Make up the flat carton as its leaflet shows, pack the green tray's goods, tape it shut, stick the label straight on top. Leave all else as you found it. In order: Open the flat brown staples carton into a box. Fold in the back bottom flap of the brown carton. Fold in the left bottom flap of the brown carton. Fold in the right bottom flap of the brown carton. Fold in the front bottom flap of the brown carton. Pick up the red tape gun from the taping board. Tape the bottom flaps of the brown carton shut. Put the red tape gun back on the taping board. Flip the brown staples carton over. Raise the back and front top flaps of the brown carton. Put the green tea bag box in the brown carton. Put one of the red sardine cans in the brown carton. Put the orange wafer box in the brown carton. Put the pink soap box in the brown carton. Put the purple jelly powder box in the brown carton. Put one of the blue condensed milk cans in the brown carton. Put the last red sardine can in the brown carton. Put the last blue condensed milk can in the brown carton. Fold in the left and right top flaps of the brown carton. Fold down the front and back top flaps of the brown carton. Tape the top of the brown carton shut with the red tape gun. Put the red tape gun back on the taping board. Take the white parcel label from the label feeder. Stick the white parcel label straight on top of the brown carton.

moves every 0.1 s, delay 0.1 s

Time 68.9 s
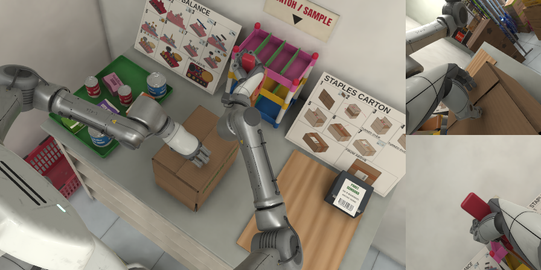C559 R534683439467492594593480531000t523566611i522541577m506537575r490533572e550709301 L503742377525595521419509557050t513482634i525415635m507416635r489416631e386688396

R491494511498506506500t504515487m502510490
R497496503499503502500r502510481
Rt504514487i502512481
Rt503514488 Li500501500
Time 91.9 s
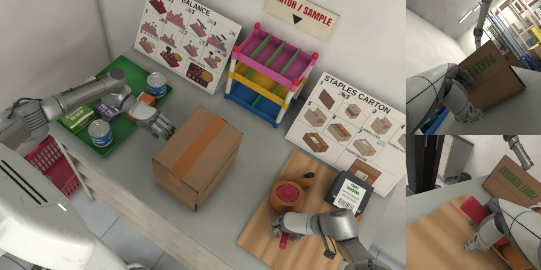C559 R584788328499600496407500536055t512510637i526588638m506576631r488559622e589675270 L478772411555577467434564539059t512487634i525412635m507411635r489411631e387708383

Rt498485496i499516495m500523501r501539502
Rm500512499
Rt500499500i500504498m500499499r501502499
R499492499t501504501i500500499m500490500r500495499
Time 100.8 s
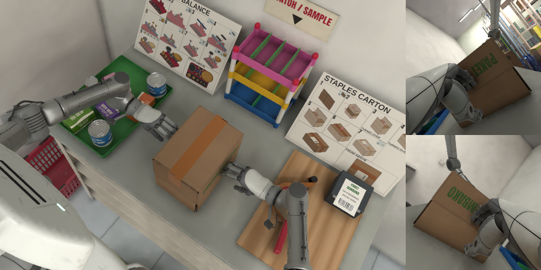C559 R538771370449576540440436548056t512513634i525587636m506584635r488589631e562717263 L483771408555576467434564538057t512487634i525413635m506416635r489411631e388709382

R493483503490500509500m501507501 L500483498488499505500m500493501e501490510
R492478502487500512500m501509501 L498477498484499507500i500497500m500491501
R491476502485500514500i501504500m501511501e509488513 L497476497481499508500i500496501m500490501
R491477501483500515500i501505500m501511501e508489513 L497477497479499508500i501495501m500489501
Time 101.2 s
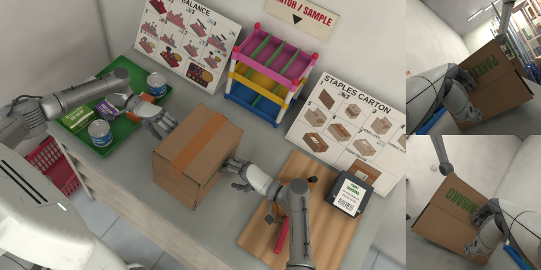C559 R536765371439574530449435556055t512513634i525586635m506583635r488589631e564715264 L482765408551574455429565526055t512487634i524414635m506417635r489411631e386706384

R491479502481501516500m500512501e505492513 L497478497477499509500m500489501
R490481502481501517500i500505500m500512501e502494513 L497481497476498510500i501494500m500489501
R489484502480501517500i500506500 L497484497476498510500i501493500
R489488502480502517500m500511501 L497487496476498510500m500490501
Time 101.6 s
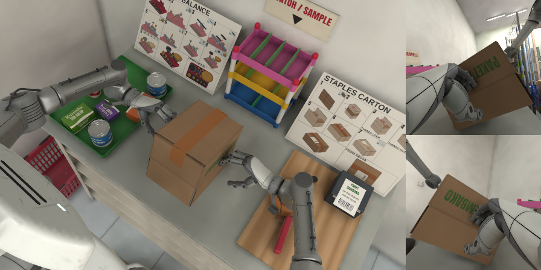C559 R533756371423562515466441573057t512513634i525587635m507587635r488589631e567712267 L479756407543562434420559504057t512487634i525414635m506413635r489411631e386703387

R489491502480502516500i501506500 L497491496476497511500i501492501e506503499
R489494502480502516500 L497495496476496511500m500491501e505506496
R489496502479503516500i501507501 L497497495476496511500i501491501e505509494
R488498502479503516500i502507501m499509501 L497498496477496511500e503508495
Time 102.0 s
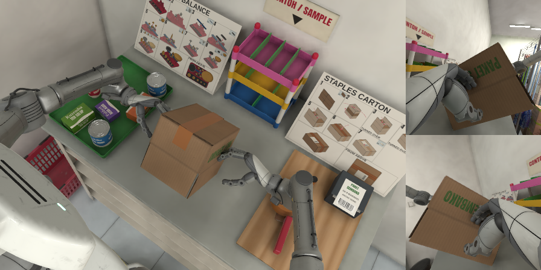C559 R530752371410543503483457589058t512513634i524587635m507589635r488589631e567711269 L476752407539543418412543481058t512487634i524414636m507411635r489411631e386703387

R488499502479503515500i502508501 L497499496477496512500i501490500
R488499502479503514500i502509500 L498498496477496512500
R488497502479504514500 L498497496477496512500i502489500m500494501e496506494
R488497502478504514500i501510500e497503500 L498497496478496513500e494505494
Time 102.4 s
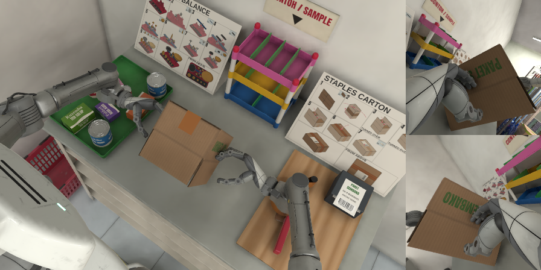C559 R527751372402521499496483598059t512513634i525586635m506590635r488589631e567711269 L474751407539520410408517464059t512487634i524414636m507410635r489411631e384705385

R489496503478504514500m500507501 L499496496478496513500i502489500e492502496
R489496504478503513500i502510500m500506501 L499496496478495513500i502488499m500496500e491502496
R489496504478503512500i502510500e501498501 L500496497478495514500e490500497
R490495504477503512500i502511500m500505501e501498500 L501495497478496514500m499497500
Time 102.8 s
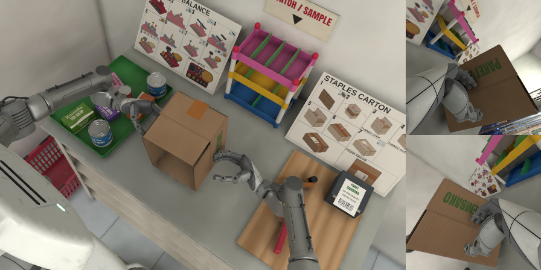C559 R525750373400500503503514599060t512513634i525587635m506591635r488589631e568711267 L472749408545500411411486456060t512487634i525413635m507409636r489411631e378707382

R491496504477503512500m500504501e506494503 L503495496479497514500i501489500
R492496505477503512500e510488507 L504496496479497514500m499499501e493498500
R493498504477503511500m500503501e508488509 L505498497479497515500i501489501e496498500
R494500504477502511500m500502501e504492508 L506500497479497515500m500500501e499494504
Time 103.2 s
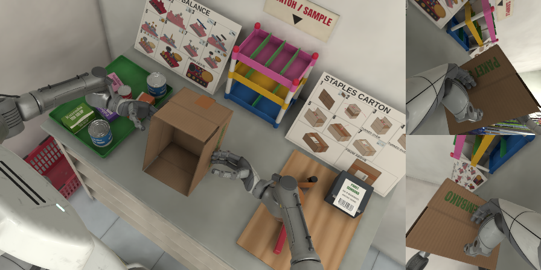C559 R524748376403482515504551586061t512513634i525589635m506592636r488589631e572707266 L471748409555482418424450460061t512487634i525412635m506409635r489411631e370704382

R494502505477501511500i501509501m500501500e503492512 L507503497479497515500e503491508
R494505505476501511500m500501500 L508506497479498516500m500501500
R495507507476501510500 L509508498479498516500m500501500
R495511507476500510500m500499500 L509510498479499515500m500502499
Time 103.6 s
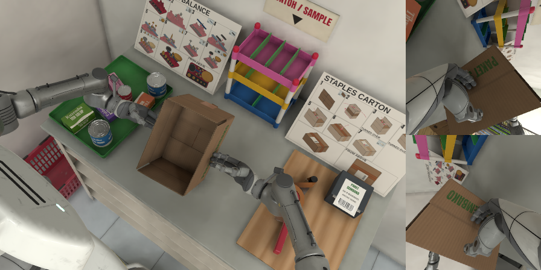C559 R525750378407474528497577563061t512513634i526588636m507592636r488589631e575702269 L473750411565474429442423474061t512487634i526412636m506409636r489411631e370700385

R495515507476500510500i499511500m500498500 L508516498480500515500m500502499
R496519507477500509500e491501524 L508520499480500516500i499486500
R496521507479499508500i498514500e488505524 L509521500482500515500
R495522506480498507500m500499500 L508521499484501513500i498485499
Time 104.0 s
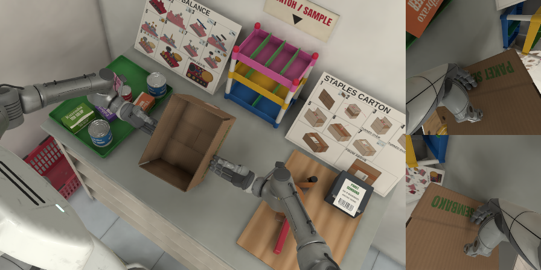C559 R526756381412472538488591539058t512513634i526585636m507590636r488589631e574700275 L475756413573472438460409493058t512487634i526414636m506411635r489411631e375699387

R495519505483498506500i499516499 L507519497486501511500i498484499
R495515504486499506500i499516499 L507515497488501509500i498484499
R497509501491499504500i499516499 L503510497492501506500
R500503497i499514499 L498503498i499485499
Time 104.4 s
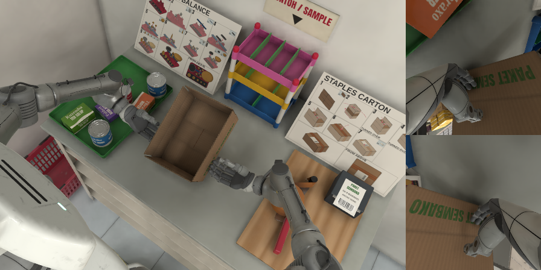C559 R527765384414475545479597515059t512513634i525588635m507589636r488589631e571701283 L477765415579474444477403511059t512487634i525412635m506411635r489411631e384699389

R505500493 L492500500i499488499
R510499491500499501500i500503500 L488498504499501500500i500497500e511498503
R512499492i501491501 L487498506i501509501e510497503
R509499495i501488501 L491498504i501512501e508499502
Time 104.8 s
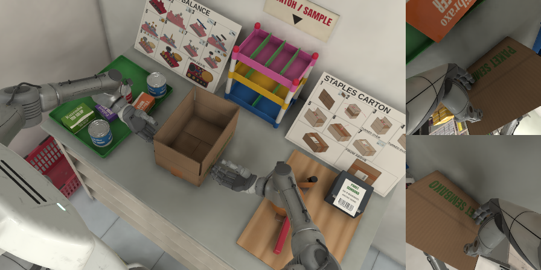C559 R530766382414475545478597512066t512513634i524602635m507589636r488589631e571701283 L474766416579475444479403515066t512487634i524398634m506411635r489411631e386699390

R504499497 Li500511500e506501502
Ri500495500
Li500502500
hold
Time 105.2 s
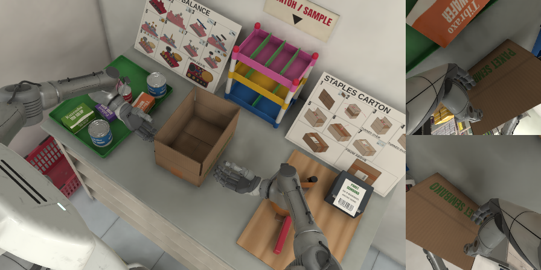C559 R532766380414474544477597512060t512513634i525590635m507589636r488589631e571701282 L472766417579474444479403515060t512487634i524411635m506411635r489411631e386699390

R500497498 L499497499
R502490496502500499500 L497489500502500498500
R504480494506500497500 L494479500505500496500
R507467491511500495500 L489467500510500494500
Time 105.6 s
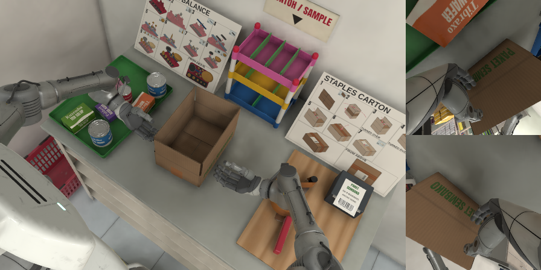C559 R533764380414474544478597513060t512513634i525589635m507589636r488589631e573700281 L471764418579474444478403514060t512487634i525411635m506411635r489411631e384698390

R509458489516499493500 L485458500515500491500
R508460488522498491500e516487475 L485459500519501486500
R505467488526498490500 L487468499522502482500
R504475490529497490500 L490475499524503480500e485504491
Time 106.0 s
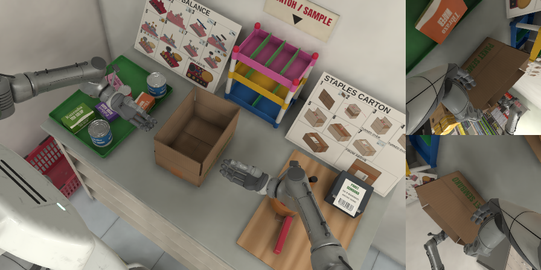C559 R536748375410475536490592539060t512513634i525589635m507589636r488589631e581693267 L465747418573475437461408491060t512487634i525411635m506411635r489411631e365692389

R504481491531497490500 L491480498525504479500e491508490
R504484492532496489500 L492484498526504478500e497513490
R504486492532495489500 L492487499526505479500
R504489493532494488500 L492489500527506480500
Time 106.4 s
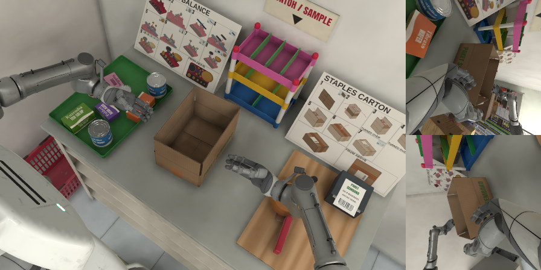C559 R537740372405479522501571570060t512513634i525589635m507589636r488589631e579697260 L461740417563478426437429467060t512487634i525411635m506411635r489411631e361694386

R505493494531493488500 L493491501527507480500
R505494494531493487500e487516506 L494493501527507480500
R505494495530493487500 L494493502527507481500
R506493495529492486500 L493493502527508482500
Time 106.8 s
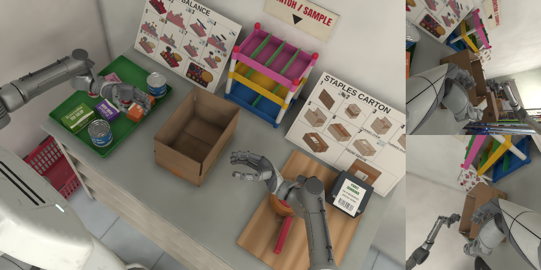C559 R539737368400493506503532595060t512513634i525589635m507589636r488589631e574705259 L458737418551493414417468454060t512487634i525411635m506411635r489411631e365700383

R507493496528490485500 L494494503528510484500e522499510
R508494497528489483500 L494495505529511486500e523494513
R509495499527489482500 L495495507529511487500e523491514
R509496499526489481500 L495495506529511488500
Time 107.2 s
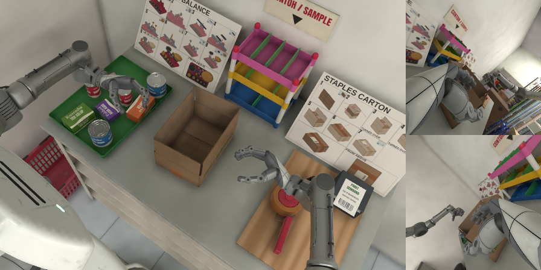C559 R542736366403521493490486599060t512513634i525589635m507589636r488589631e571707265 L455736420539521410408513463060t512487634i525411635m506411635r489411631e373699387

R508496499525489480500 L495495505530511489500
R503496500522488479500 L499495502530512492500
R496494504520488477500e506486515 L505495499530512495500
R487494509516488474500 L515494494531512500500
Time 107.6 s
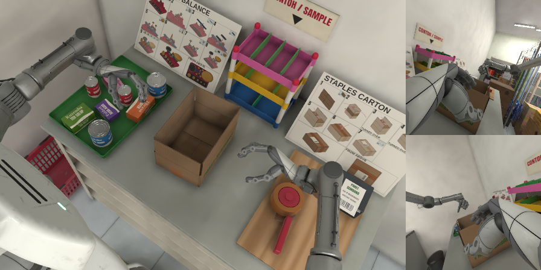C559 R546736367414549490469463588060t512513634i525589635m507589636r488589631e572705269 L453736423531549419408537487060t512487634i525411635m506411635r489411631e376697389

R479495514512488471500 L523494489531512505500
R473495516509489470500 L528494485530512508500
R471495517508490469500 L531495483530511509500
R470495518508490469500 L532495482531510509500
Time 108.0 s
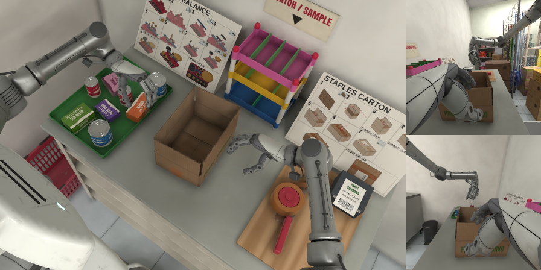C559 R538736374448585489436471571060t512513634i525589635m507589636r488589631e576696277 L463735420513585449407529524060t512487634i525411635m506411635r489411631e374692391

R469496517508489469500 L531496482531510509500
R470500516508490470500 L529500483529510508500
R474506514507491474500 L526506485526509507500e515495508
R482519509505494482500 L518519489518506505500
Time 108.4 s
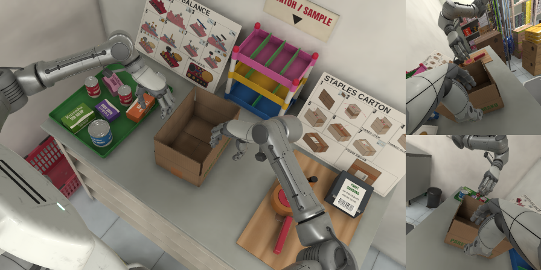C559 R529736381487599492420495560060t512513634i525589635m507589636r488589631e576691287 L474736415499599485410505543060t512487634i525411635m506411635r489411631e377689394

R493531503503497490500 L507530495510503502500
R508531494 L492530503
R521524486 L479524510501501500500
R530518481501500500500 L470519515
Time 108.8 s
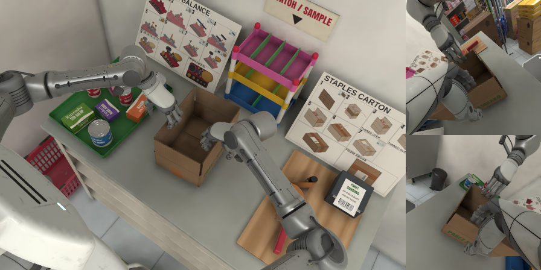C559 R526747383506600495417507555059t512513634i525589635m507589636r488589631e572694291 L477746414494600503413493549060t512487634i525411635m506411635r489411631e379692393

R533517479 L466517517
R529518482m500498500 L470518515
R519513489 L480513510i500502500m501502501
R503494498 L495494501
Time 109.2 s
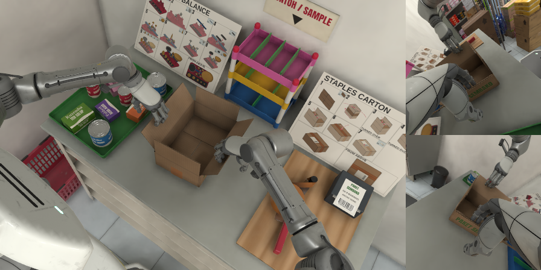C559 R539754376505600497417506555062t512513634i525591635m506592636r488589631e576695280 L464753421495600503413494549062t512487634i525410635m506409635r489411631e372693391

R493474503i500497500m500494499 L507474495i500503501
R493461502499501499500i500496500m500493499 L508461494500499501500m500506500
R501457498500504500500i500495500m500493499 L502457496500496501500i500505500m500506500
R520461489501514501500i500495500 L492463502500488499500m500505500
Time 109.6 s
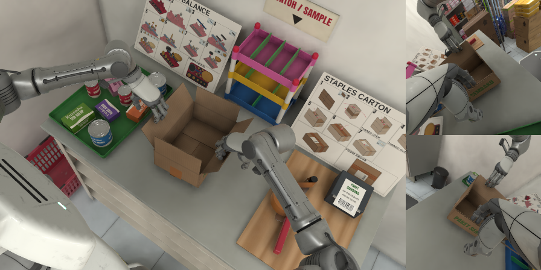C559 R537745377506600496417507555061t512513634i525591635m507590635r488589631e578692282 L466745420495600503413494549062t512487634i525409636m507409636r489411631e372689392

R539466480501525501500 L485471507500480498500i500505499m500505499
R551471474502532502500i499494500 L479477510499475498500i500507500
R554473472502534502500i499493500 L478479511499474498500m499505499
R553473473502533502500i499500500m500502500 L479480511500474497500i500501500m500499500
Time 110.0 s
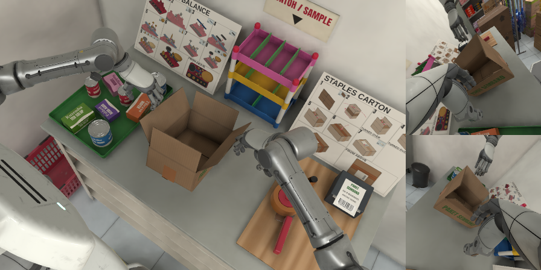C559 R550731370503600497438504578057t512513634i525587636m507586635r488589631e585686267 L461732423496600502403496526058t512487634i525413635m507414635r489411631e362685391

R550475475502531502500i500502500m500503501 L480482511500475497500i500498500m500497500
R539480481501525501500i500503500 L484486509500480498500i500497500
R526487487501517500500 L490491506500487499500
R513493494500509500500m500501500 L495495503500494499500
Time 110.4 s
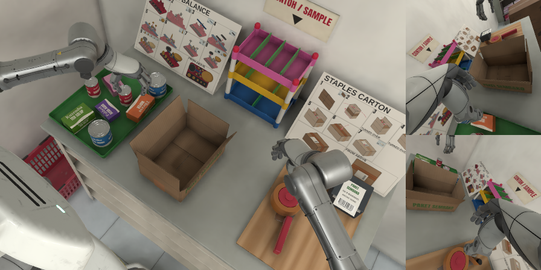C559 R570721359500600500477500597058t512513634i525588636m507588636r488589631e589681249 L454725428499600500400499491058t512487634i525413636m507412635r489411631e351683387

R504498497500503500500
R500499499 L500499499500500500500
hold
L499499498
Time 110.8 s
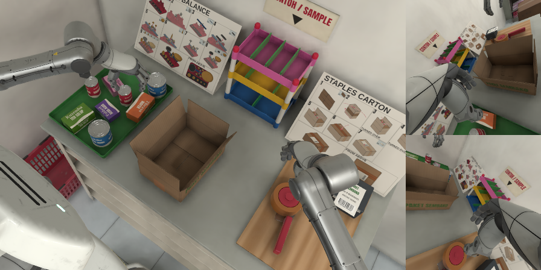C559 R574719358500600500485500599059t512513634i525588636m507589636r488589631e589680246 L453724429500600500401500485059t512487634i525412636m507412635r489411631e350682386

hold
hold
hold
B500503495
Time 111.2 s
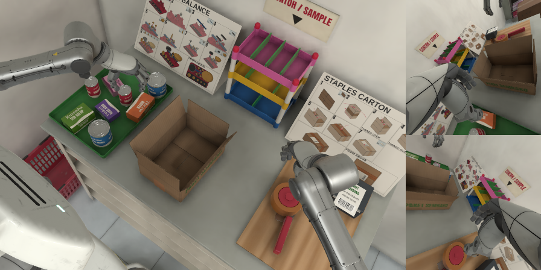C559 R574719358500600500485500599059t512513634i525588636m507589636r488589631e589680246 L453724429500600500401500485059t512487634i525412636m507412635r489411631e350682386

B501514481
B501528463
B502538451
B502539450
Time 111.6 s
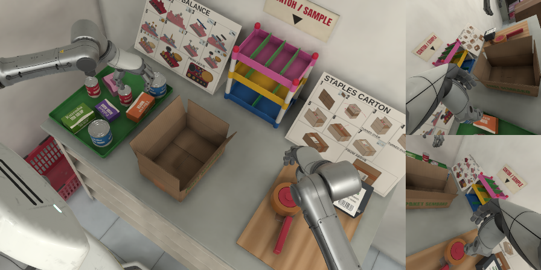C559 R575720352500600500490500600059t512513634i525588636m507589636r488589631e583680241 L458724430500600500400500491059t512487634i525412636m507412635r489411631e352682394

B501532459
B500518476
hold
hold
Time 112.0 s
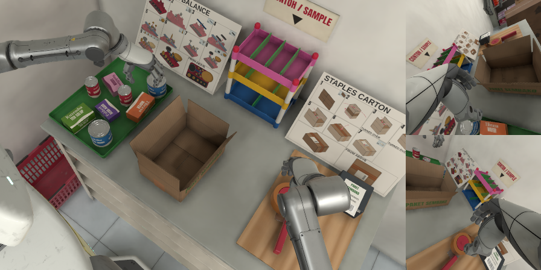C559 R571719345501600500502500600059t512513634i525588636m507589636r488589631e568680231 L464725436501600500400501502059t512487634i525412636m507412635r489411631e357682411

hold
hold
hold
hold
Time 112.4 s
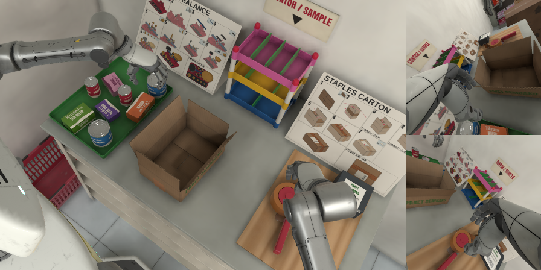C559 R574720343500600500502500600059t512513634i525588636m507589636r488589631e568680231 L467724434500600500400500503059t512487634i525412636m507412635r489411631e358682410

hold
hold
hold
hold
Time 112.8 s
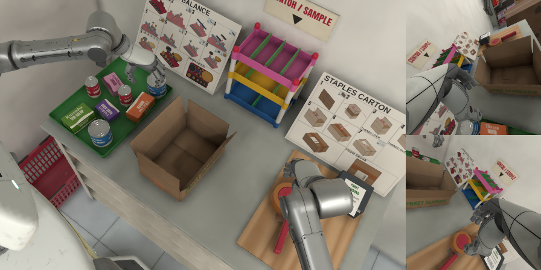C559 R572719344500600500502500600059t512513634i525588636m507589636r488589631e568680231 L466724435500600500400500502059t512487634i525412636m507412635r489411631e357682410

Lt499503501i498495501m499506498r500502500
Lt498510501i496487501m499523487r499518493
Lt497517500i494485500m499536467r499538476
Lt497518499i493486499m500532455r500541451
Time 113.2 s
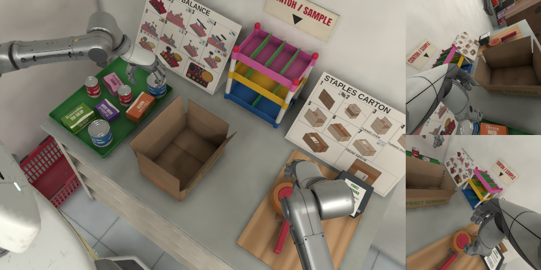C559 R573719344500600500502500600059t512513634i525588636m507589636r488589631e568680231 L466724434500600500400500502062t512491634i523405637m506422631r489417630e357682410

Lt498513499i495488498m501516465r501524450
Lm501504484r501506469
Lm501501493
Lm500500495r501500497
